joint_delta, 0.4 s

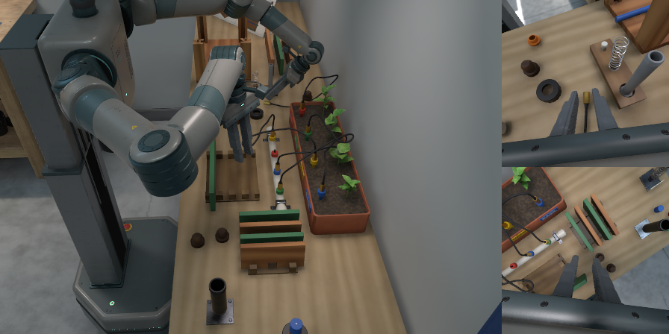R joints 107 59 -94 134 -85 96 117, 467 -302 296, 13 -12 -98, -68 -73 0, 28. L joints 87 24 -127 54 -61 96 8, 600 341 52, -60 15 -79, 24 97 0, 28. Torso joints 797. Base. Camera 438 -1171 1055, 4 73 -68, 100 -6 0

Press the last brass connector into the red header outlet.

L478484492508461476459500 B500500500
